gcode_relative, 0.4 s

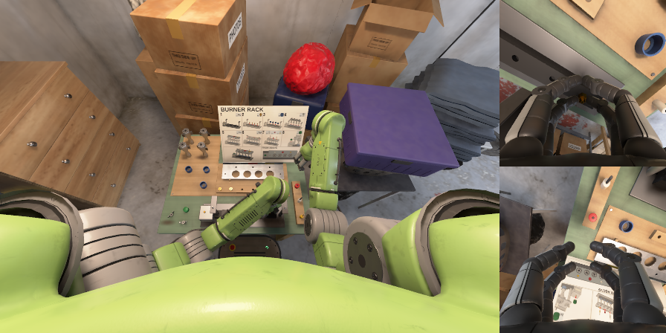R 455 -247 154, 0 0 -100, -35 94 0, 22, tips 19 -19 146, 18 19 147, -18 19 147, -18 -19 146. L 278 -79 53, 0 0 -100, 52 -85 0, 0, tips 18 6 145, 18 -8 146, -18 -14 146, -18 13 145. Base. Head 0 62. Camera 97 -1 806, 47 0 -88, 0 -100 0

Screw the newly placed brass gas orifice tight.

T1 G91 G1 X0.0 Y0.0 Z0.0 A0.0 B0.0 C0.0 S21.8
T2 G91 G1 X-11.3 Y8.4 Z3.3 A0.0 B0.0 C44.3 S11.6
T2 M100 (thumb) 0.0 8.6 0.3
T2 M100 (index) 0.0 -7.5 0.3
T2 M100 (middle) 0.0 -6.4 0.4
T2 M100 (ring) 0.0 6.8 0.5
